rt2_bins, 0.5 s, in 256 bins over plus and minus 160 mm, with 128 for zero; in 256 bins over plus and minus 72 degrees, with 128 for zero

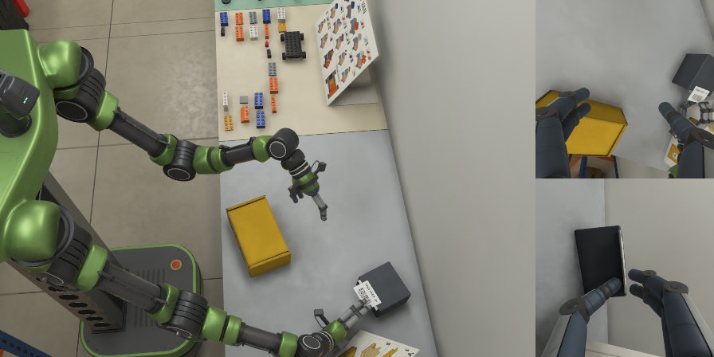R 815 -276 875, 82 58 0, 0 0 100, 10, tips 0 -14 145, 12 13 147, -12 13 147. L 685 15 977, 14 -22 -97, 59 -76 26, 95, tips 0 56 145, 12 -55 146, -12 -55 147. Base. Camera 544 -686 2419, 1 49 -87, 100 -7 -3

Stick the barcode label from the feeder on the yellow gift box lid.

0 128 128 128 128 128 128 248 128 132 127 128 125 127 128 125 128 128 128 128 128 128 128 64 128 128 128 128 128 128 128 128 128 128 128 128
